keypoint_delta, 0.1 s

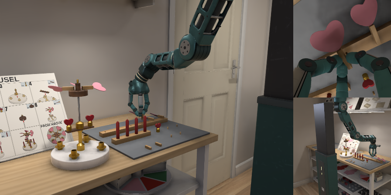R -32 291 1151, 3 100 -4, 94 -4 -33, 4, tips 0 -8 151, 14 8 152, -6 4 152. Base. Camera 1162, 0 18 98, 100 0 0

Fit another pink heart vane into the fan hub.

R496497497505500497497500501t500506497i488494495m510495494 B500500500
